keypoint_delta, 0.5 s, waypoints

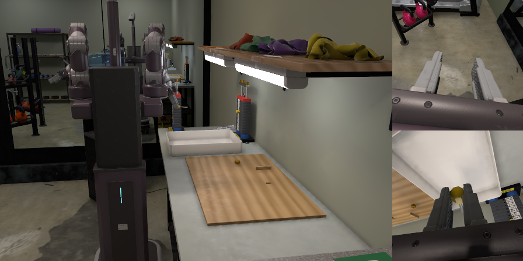R -121 404 2086, 41 91 -6, 11 1 99, 20. L -880 260 2134, -87 48 10, 12 2 99, 46. Base. Camera 662, 0 26 97, 100 0 0

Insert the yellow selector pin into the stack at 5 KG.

R499500502503501519499500482 L499501503500500499500500499 B612499497
